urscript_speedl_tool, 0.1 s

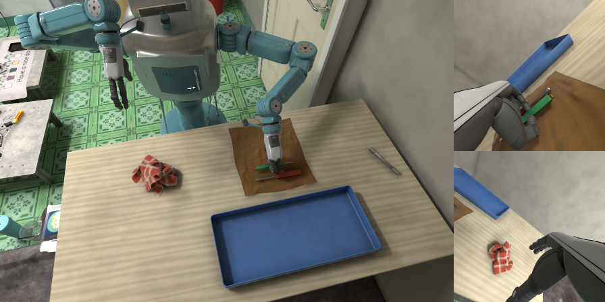R -316 590 604, 0 100 0, 4 0 -100, 96, tips 15 -12 123, 21 106 124, 4 106 125. L 144 862 482, 5 98 -20, -20 21 96, 2, tips 18 -34 106, 18 -57 107, 6 -45 63. Base. Camera 877, -2 84 54, 100 2 0

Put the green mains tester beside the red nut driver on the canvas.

speedl(in_tool([0.000, 0.000, 0.000, 0.00, 0.00, 0.00]), a=5) # right
rq_move(0) # right
set_thumb([0.000, 0.000, 0.000]) # right
set_index([0.000, 0.000, 0.000]) # right
set_middle([0.000, 0.000, 0.000]) # right
speedl(in_tool([0.001, 0.011, 0.034, 0.00, 0.00, 0.00]), a=5) # left
rq_move(254) # left
set_thumb([-0.004, 0.031, 0.013]) # left
set_index([-0.006, -0.025, 0.016]) # left
set_middle([0.000, 0.000, 0.000]) # left
set_base([0.000, 0.000, 0.00])
